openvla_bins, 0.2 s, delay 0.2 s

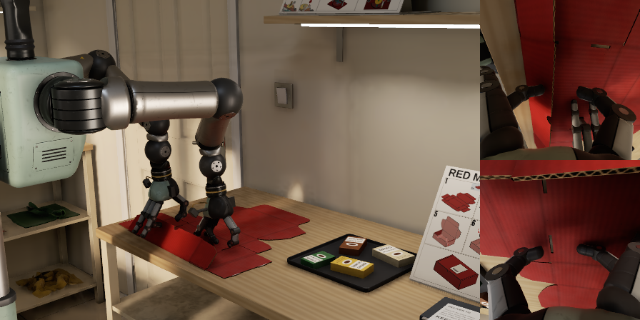R -47 244 1854, 13 98 13, -64 -2 77, 48, tips 0 -34 129, 23 109 122, 0 33 131, -23 109 122. L -213 193 1940, 10 95 30, 77 -26 58, 46, tips 0 34 129, 23 -101 131, 0 -30 129, -23 -100 131. Base. Camera 685, -3 -97 -24

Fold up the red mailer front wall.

128 128 128 128 128 128 98 128 128 128 128 128 128 128 128 128 128 128 128 128 128 128 128 128 128 63 128 128 128 128 128 128 128 128 128 128 128 128 128 128 128
